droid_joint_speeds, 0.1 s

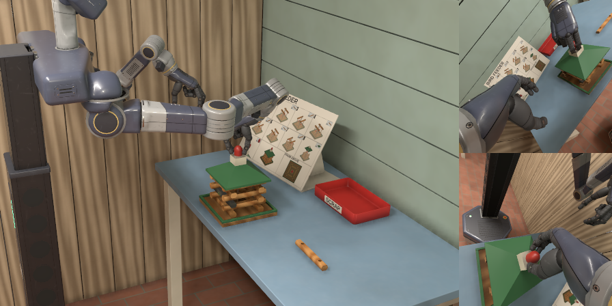R joints 14 86 -86 42 120 -100 -105, 535 -78 215, 0 0 -100, -71 70 0, 27, tips 15 25 125, 24 67 125, 5 67 125, -10 43 56, -22 42 50. L joints 46 64 -54 119 56 -102 29, 450 160 298, 0 0 -100, -94 34 0, 60, tips 15 -9 125, 24 -84 126, 6 -85 125, -10 -40 66, -21 -39 60. Torso joints 603. Base. Camera -257 -1771 1021, 38 84 -40, 91 -41 1

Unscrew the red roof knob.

[0.00, 0.00, 0.00, 0.00, 0.00, 0.00, 0.00, 0.65, 0.000, 0.000, 0.000, 0.000, 0.000, 0.000, 0.010, 0.008, 0.001, 0.000, -0.010, 0.040, 0.010, -0.010, 0.040, 0.00, 0.00, 0.00, 0.00, 0.00, 0.00, 0.00, 0.37, 0.000, 0.000, 0.000, 0.000, 0.000, 0.000, 0.000, 0.000, 0.000, 0.000, 0.000, 0.000, 0.000, 0.000, 0.000, 0.000, 0.000, 0.000, 0.00]
